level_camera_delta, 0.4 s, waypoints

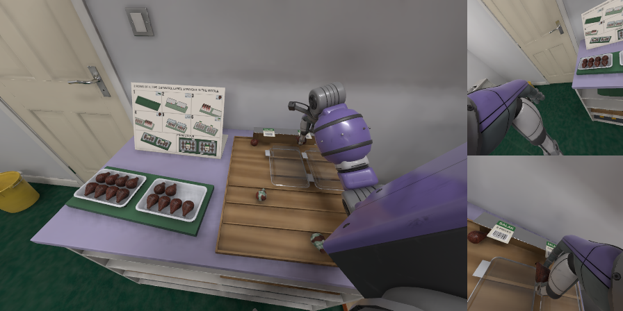R 267 379 512, -3 100 -7, 37 7 93, 19, tips 15 24 124, 15 70 126, 6 45 62, -10 43 55. L -531 171 -141, 0 100 0, 57 1 -82, 96, tips 15 12 123, 21 -106 124, 4 -106 125, -13 -107 122. Base. Head -34 42. Camera 1283, 0 68 74, 100 0 0

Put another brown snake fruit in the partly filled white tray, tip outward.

R500500500500500500485t501511498i501489498m500500500r500499501 L499501500500500500500 B521552493 E501500
